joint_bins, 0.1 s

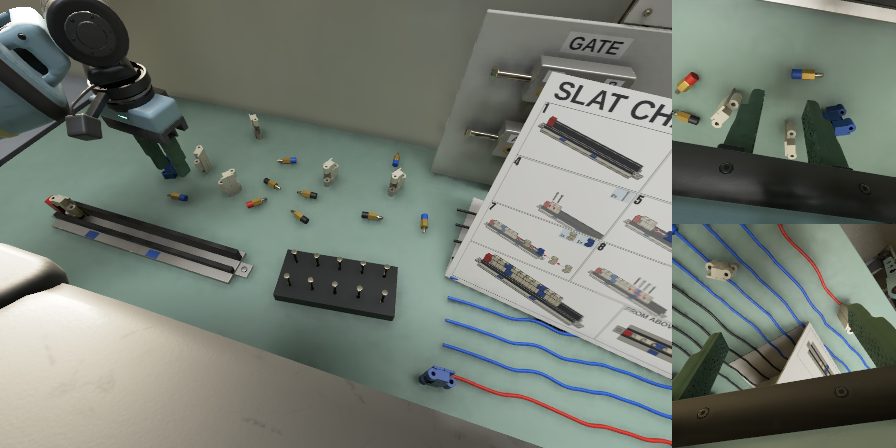R joints -7 79 59 107 88 -115 -51, 337 -574 157, 1 1 -100, -86 51 0, 110. L joints 98 70 -61 109 87 -102 32, 459 398 92, -1 0 -100, 10 100 0, 36. Torso joints 392. Base. Head 17 54. Camera 189 22 435, 56 17 -81, 30 -95 0

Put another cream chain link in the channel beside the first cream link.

128 128 128 128 128 128 128 255 130 117 127 124 125 126 103 84 128 128 128 128 128 128
